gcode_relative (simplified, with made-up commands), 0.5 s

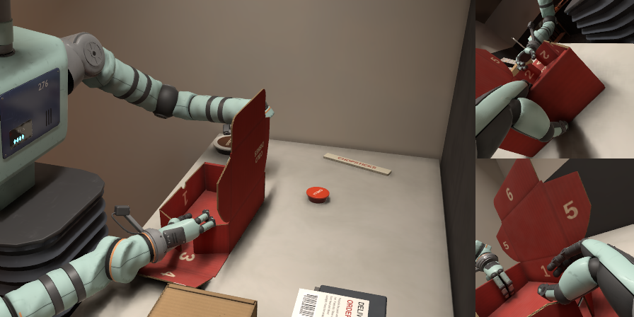R 430 43 872, -5 97 -22, 97 10 23, 23, tips 13 21 104, 18 57 106, 3 57 105. L 441 266 816, -1 -18 -98, 6 98 -18, 7, tips 13 -29 104, 17 -48 105, 3 -49 105. Base. Camera 783 -838 1467, -26 86 -44, 96 29 0

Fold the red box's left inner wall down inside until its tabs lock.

T1 G91 G1 X0.5 Y0.2 Z-0.3 A0.0 B0.0 C0.0 S23.6
T1 M100 (middle) 0.2 0.7 -0.9
T2 G91 G1 X0.3 Y0.1 Z-0.5 A0.0 B0.0 C0.0 S0.0
T2 M100 (middle) -0.2 1.1 -0.1
